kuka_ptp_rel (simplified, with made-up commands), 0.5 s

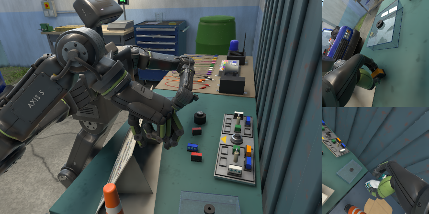R joints 108 82 -66 101 97 -93 7, 405 -418 382, 0 0 -100, 96 26 0, 35, tips 15 22 124, 24 72 125, 7 72 125, -10 40 66, -22 39 60. L joints 70 41 -95 120 102 -99 -136, 241 163 26, -11 -18 -98, 83 -55 0, 17, tips 15 -31 124, 23 -63 125, 6 -63 125, -10 -41 61, -21 -40 55. Torso joints 464. Base. Camera 543 -759 660, -30 83 -48, 95 31 -5

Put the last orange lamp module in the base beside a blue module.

R: GRIP(35.7)
L: PTP_REL {A1 2.00, A2 3.94, A3 4.38, A4 -2.44, A5 6.33, A6 1.25, A7 5.46}
L: GRIP(2.1)
L: SET_thumb({thumb_x -0.9, thumb_y 0.9, thumb_z 0.4})
L: SET_ring({ring_x 0.1, ring_y -1.0, ring_z -2.5})
L: SET_little({little_x -0.9, little_y -0.8, little_z -3.3})
